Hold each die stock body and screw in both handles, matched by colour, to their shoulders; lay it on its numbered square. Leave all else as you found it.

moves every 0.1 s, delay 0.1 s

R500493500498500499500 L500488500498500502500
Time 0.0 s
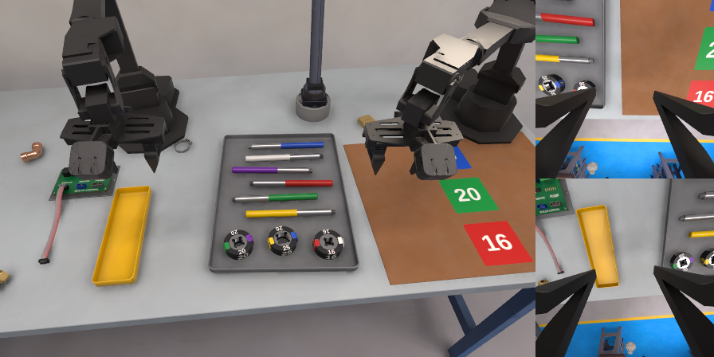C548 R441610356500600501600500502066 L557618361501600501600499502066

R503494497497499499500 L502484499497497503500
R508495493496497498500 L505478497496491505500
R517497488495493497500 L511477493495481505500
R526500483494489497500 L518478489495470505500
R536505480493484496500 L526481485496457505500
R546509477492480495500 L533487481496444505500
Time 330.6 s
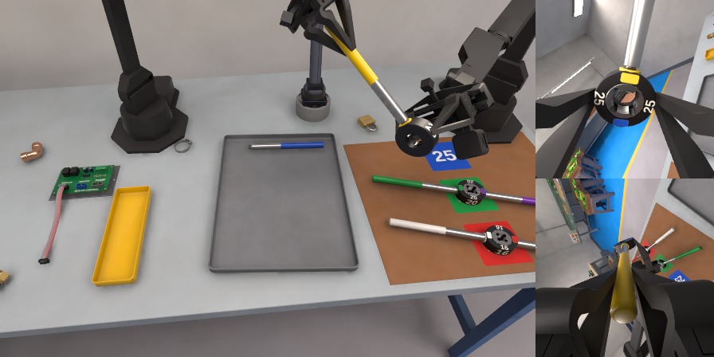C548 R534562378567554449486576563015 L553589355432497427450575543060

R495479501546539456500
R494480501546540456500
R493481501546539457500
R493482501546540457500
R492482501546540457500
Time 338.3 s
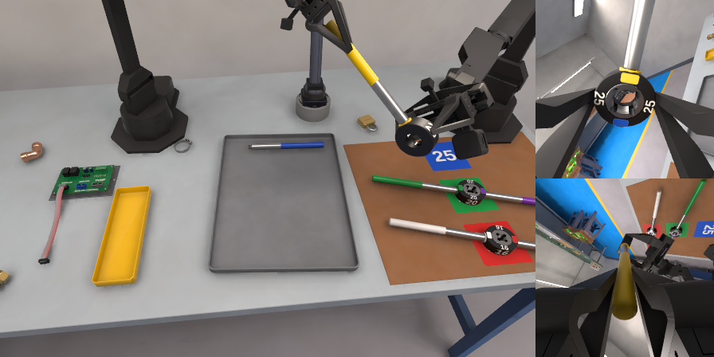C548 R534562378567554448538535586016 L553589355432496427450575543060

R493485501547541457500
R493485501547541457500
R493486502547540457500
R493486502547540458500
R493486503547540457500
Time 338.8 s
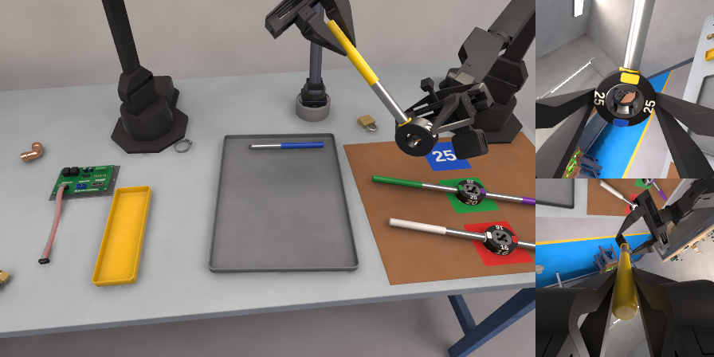C548 R533562377565554447576451543016 L553589355432496427450575543060

R494487503548541457500
R494486504548541456500
R495486505548541456500
R495486505549541456500
R496486505549541456500
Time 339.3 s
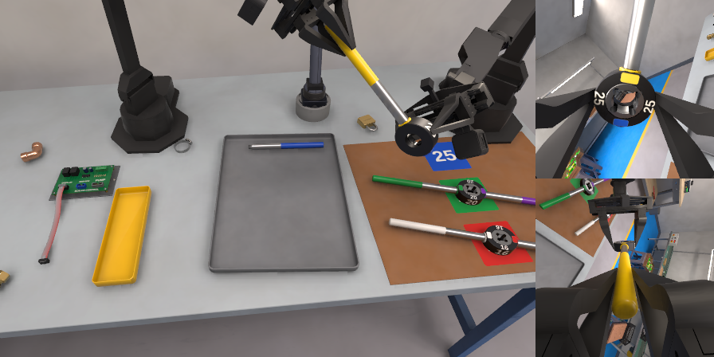C548 R532563377564555447536417457016 L553589355432496427450575543060

R496486505549542456500
R496486505541535462500
R496485504526523475500
hold
hold
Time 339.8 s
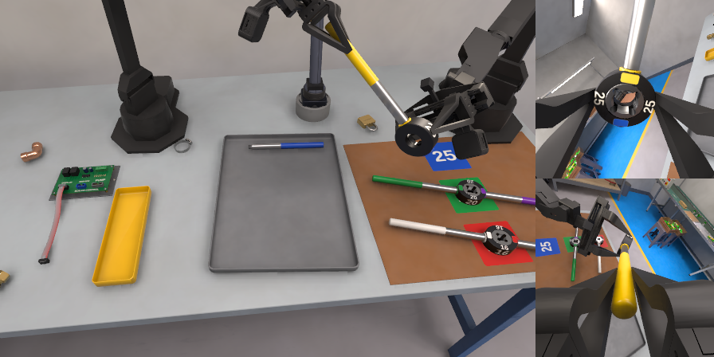C548 R532563378564557448467460415016 L553589355432496427450575543060

hold
R497484503500501495510
R497484503500500495504
R497484503499500496500
hold
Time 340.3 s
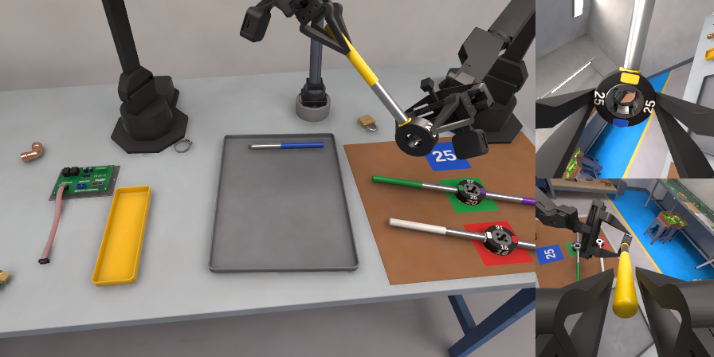C548 R532564378564557449463465414022 L553589355432496427450575543060

R493479504497499497511
R488470508495499497500
R480460514495499497540
R471450521495499495536
R464444527496499495500
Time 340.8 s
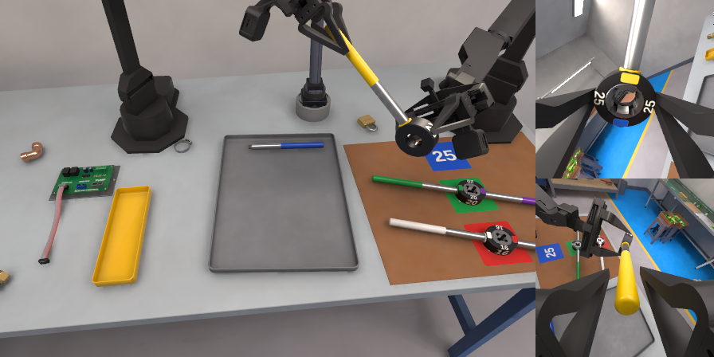C548 R532563379563558449464463414039 L553589355432496427450575543060

R460448531497499496500
R461457530498500497500
R466465525499500497500
R474472518
R481478511
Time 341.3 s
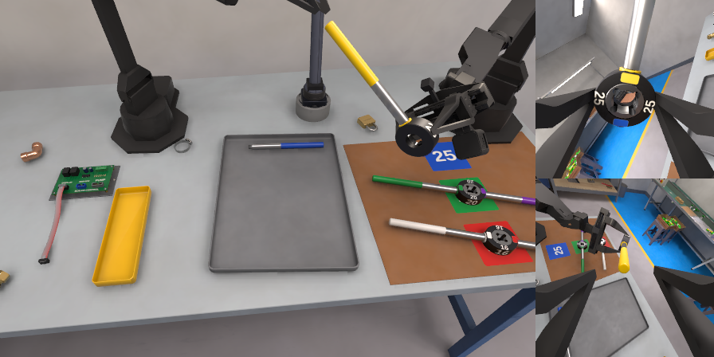C548 R521551387564557448464463415066 L553589355432496427450575543060

hold
hold
hold
L507471502494499504500
R492486505498499497467 L510467503490500502500
R498495504497496500500 L513466500486499497500
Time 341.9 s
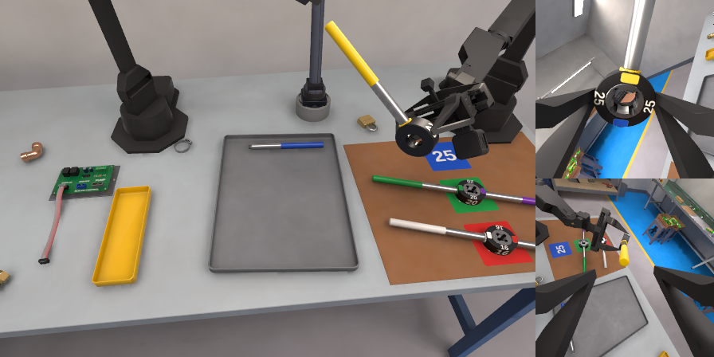C548 R519550389564557448464463414066 L553589355432496427450575543060

R505505504494492505500 L517466498482499493500
R510515507489485511500 L520466494476498487500
R514526509484477517500 L522466492472498483500
R519541513479468524500 L524463489468497479500
R522552516474460528500 L524461487466497478500
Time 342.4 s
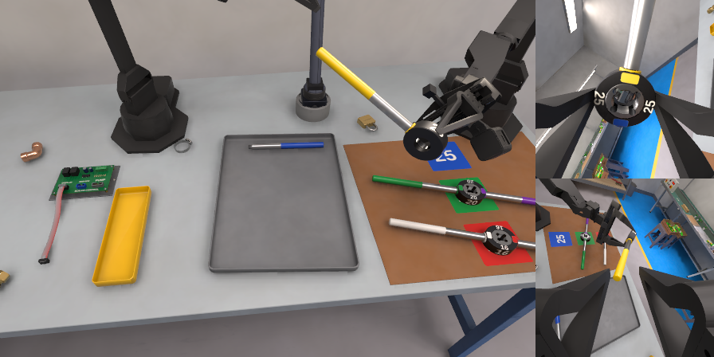C548 R521554390565559451480451415033 L556589352432496427468591526060

R522560519471454531500 L524466485466497476500
R521564521469450531500 L523471484467498475500
R517566522468448530500 L521475483467498474500
R513567523468446528500 L520478482467498474500
R509568524468445526500 L519478481467498474500
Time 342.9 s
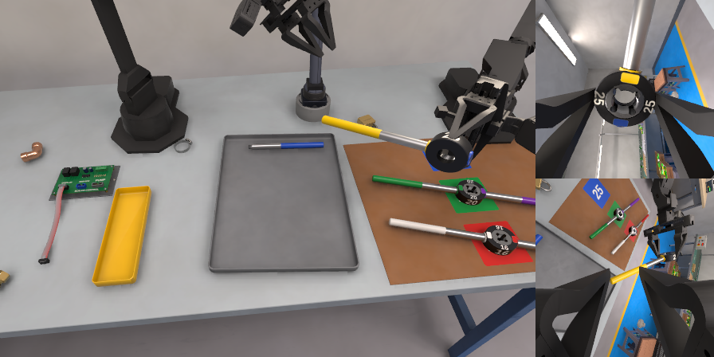C548 R528576397564569465550428451033 L564590346431498428510599488060

R505568525469445524500 L519479481467498474500
R502568526470444522500 L519480481467498473500
R498567527470444520500 L518480482467497473500
R495566527471443518500 L517480484467498473500
R492565526471443517500 L514480487467498473500
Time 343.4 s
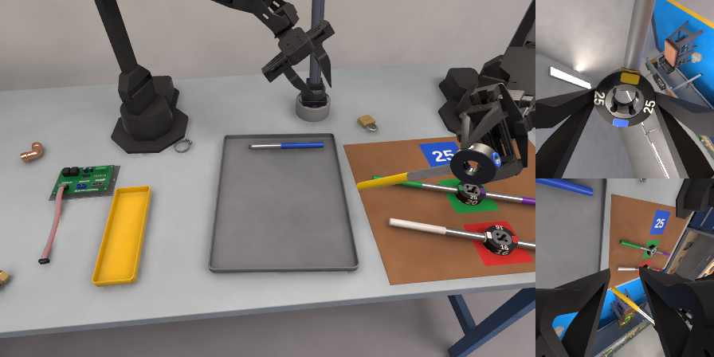C548 R530603406560578481578449536033 L571590340432500427550572452060

R489564526472444515500 L510485492469498474500
R486562525474445513500 L505490497471499476500
R485558525477451511500 L499495502474499479500
R486554523481458508500 L494499506477499483500
R488546520486468506500 L489504511481499486500
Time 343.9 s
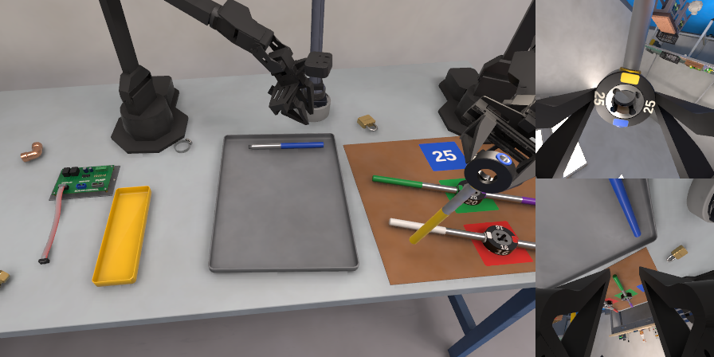C548 R525628415553585493530489595033 L575591337433500426572524435060

R491537516490477504500 L483506516484500488500
R494526511494487502500 L480507520485500490500
R497518508 L477507523486499490500
L475506524485499491500
L474505525485499490500
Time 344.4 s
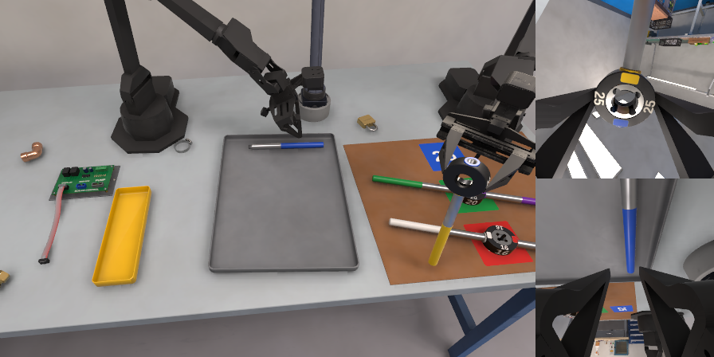C548 R521643421549587497500504600033 L569598342433500425574494434060

L474504525485499490500
L474504525485499489500
L474504525485499489500
L474505525484499488500
L474506525484499488500
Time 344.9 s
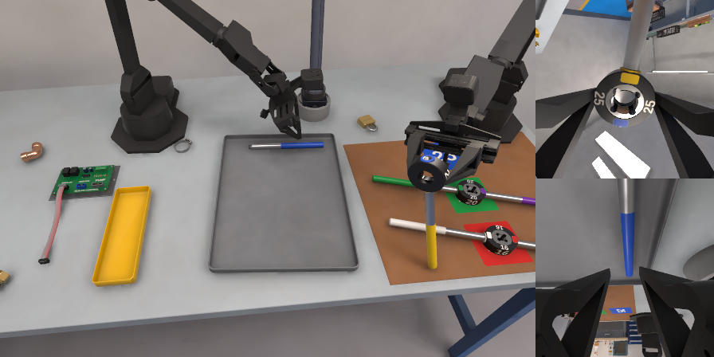C548 R521644421549587497499504600033 L559605350434500424572470438060

L476506523484499489500
L477502520486500491500
L480497516487500493500
L484493511489500496500
L488489507490500498500
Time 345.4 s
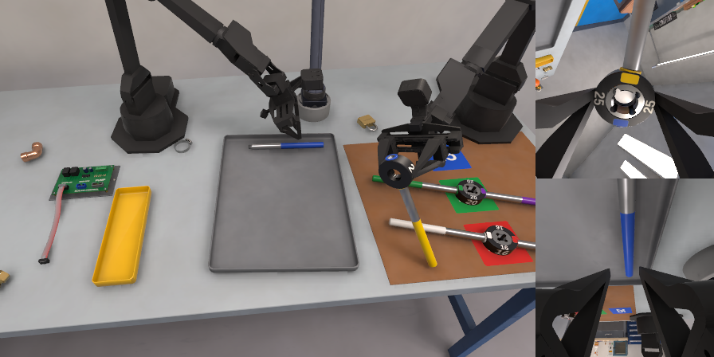C548 R521644421549587497499504600033 L550611358435500424565448444060

hold
L494483501
hold
hold
R502502501 L497478500495500503500
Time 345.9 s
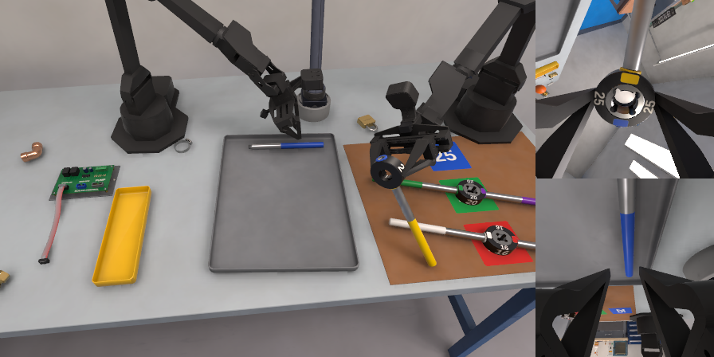C548 R521644421549587497499504600033 L548613360435499424563444447060

R502505502 L498476499495500504500
R503511504
R504516505 L498475500
R503520505
R503522504
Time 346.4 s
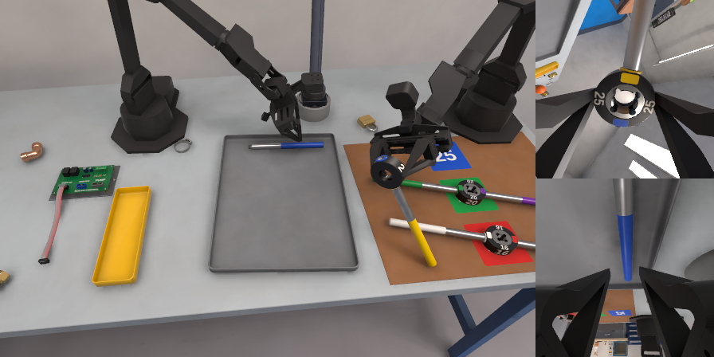C548 R521647422549587497500504600033 L548613360435499424563444447060

R502521502
R501520501500501500500
R501515500
R501511501
R501506501500500499500
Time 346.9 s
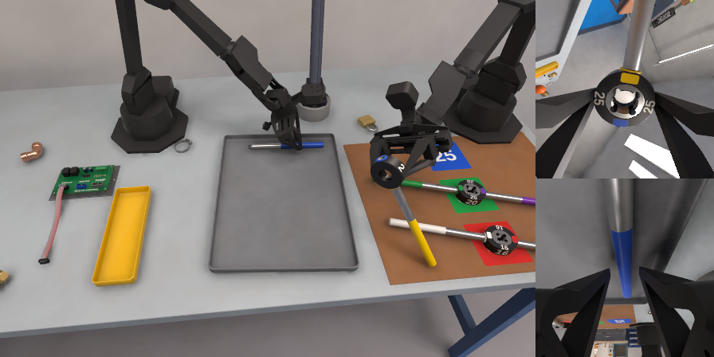C548 R522655422549587496500504600033 L548613360435499424563444447060

hold
hold
hold
R500500501500500500481
hold
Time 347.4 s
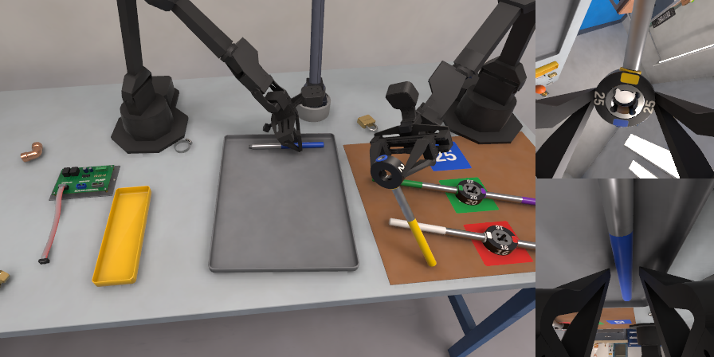C548 R522656423549587496500504600032 L548613360435499424563444447060

R500500499
hold
R500498497
R504487495499500497500
R507474493498500496497
R507465494
R506457495498500497500
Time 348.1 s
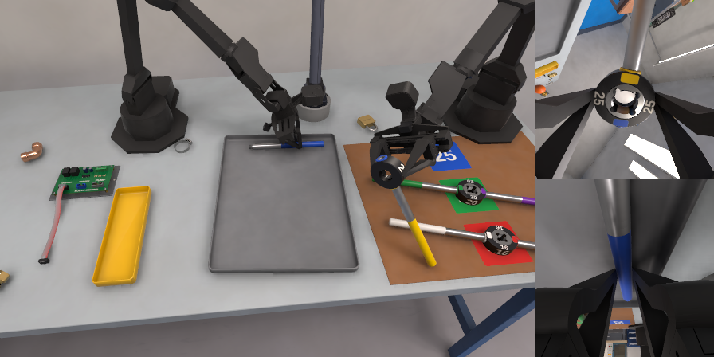C548 R522656423549587497499504600016 L548613360435499424563444447060

R503446499498497498500
R497441502498494500500
R489436506497489504500
R481434508495485507500
R473434510494478509500
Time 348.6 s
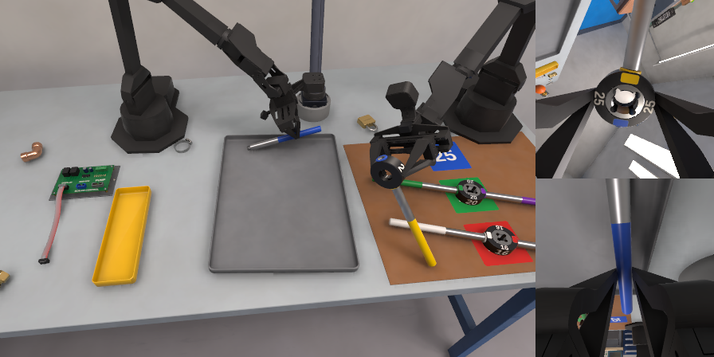C548 R519646424543590499494504600016 L548613360435499424563444447060

R466436511493474511500
R461440508491470513500
R457443503490470514500
R456446496489471514500
R456448490488473513500
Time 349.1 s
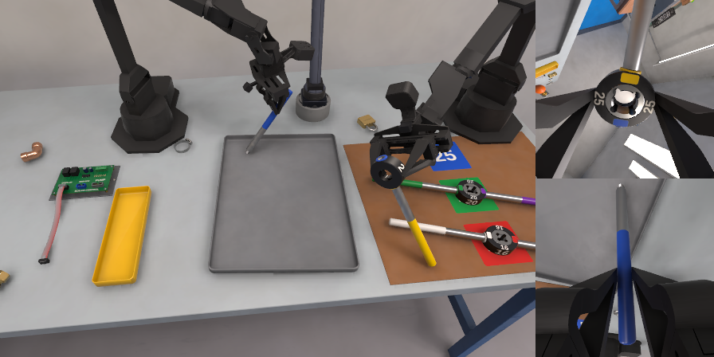C548 R505629428521598503459506591016 L548613360435499424563444447060

R461451487488477511500
R467455485489481508500
R477463487491486505500
R484469489493491502492
R492476493495495499492
